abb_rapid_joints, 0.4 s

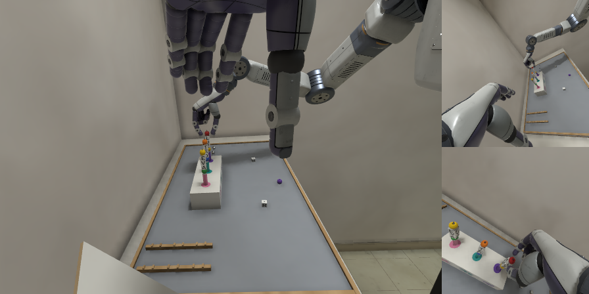R joints 18 45 -12 105 40 -74 23, 561 -340 174, 0 8 -100, 100 -2 0, 13, tips 15 27 124, 16 67 125, 6 43 72, -10 41 64, -21 39 57. L joints 42 49 -24 120 88 -75 -15, 479 151 363, 11 -23 -97, -40 88 -26, 96, tips 15 12 123, 21 -106 124, 4 -106 125, -13 -107 122, -28 -104 102. Torso joints 850. Base. Camera 493 349 408, 3 -92 -39, -100 -1 -7
T_ROB_R: MoveAbsJ [18.0,44.7,-12.2,105.2,40.0,-73.5,23.1], vmax, fine, tool0;
T_ROB_R: g_MoveTo 12.9;
T_ROB_R: Set_thumb [15.3,27.1,123.8];
T_ROB_R: Set_index [15.7,66.9,125.3];
T_ROB_R: Set_middle [6.0,43.3,72.1];
T_ROB_R: Set_ring [-9.8,40.5,63.7];
T_ROB_R: Set_little [-21.4,39.3,57.3];
T_ROB_L: MoveAbsJ [42.4,49.1,-23.8,119.6,88.1,-75.3,-15.1], vmax, fine, tool0;
T_ROB_L: g_MoveTo 96.0;
T_ROB_L: Set_thumb [15.0,12.0,123.1];
T_ROB_L: Set_index [21.1,-105.7,124.2];
T_ROB_L: Set_middle [4.0,-106.2,125.3];
T_ROB_L: Set_ring [-12.5,-106.9,121.5];
T_ROB_L: Set_little [-28.1,-104.4,102.2];
Set_torso [850.4];
Set_base [0.0,0.0,0.0];

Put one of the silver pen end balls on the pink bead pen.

T_ROB_R: MoveAbsJ [21.3,46.0,-11.5,107.2,42.3,-78.3,24.0], vmax, fine, tool0;
T_ROB_R: g_MoveTo 12.8;
T_ROB_R: Set_thumb [15.4,26.9,123.8];
T_ROB_R: Set_index [14.7,65.9,125.3];
T_ROB_R: Set_middle [6.0,43.3,74.1];
T_ROB_R: Set_ring [-9.8,40.5,64.8];
T_ROB_R: Set_little [-21.4,39.3,58.6];
Set_base [0.0,0.2,0.0];
